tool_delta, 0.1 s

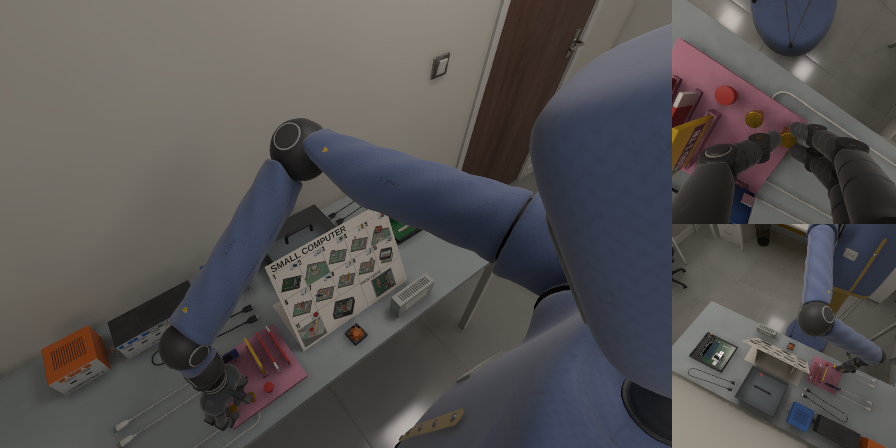R -290 1004 285, 0 100 0, -41 0 -91, 9, tips 0 -15 176, 15 16 178, -15 17 178. Base. Camera 1065, -2 74 67, 100 3 0

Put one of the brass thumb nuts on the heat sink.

R500500479500500500491t500509496i500493497m500492497 B500500500
